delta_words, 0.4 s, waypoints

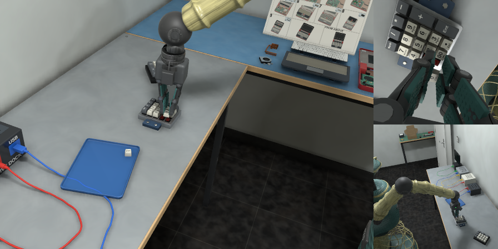R 8 600 895, 0 100 0, 97 0 -23, 14. Camera 670, 6 60 80, 100 -10 0

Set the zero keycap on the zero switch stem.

R right 5 down 5 away 9 cw 8 close 4
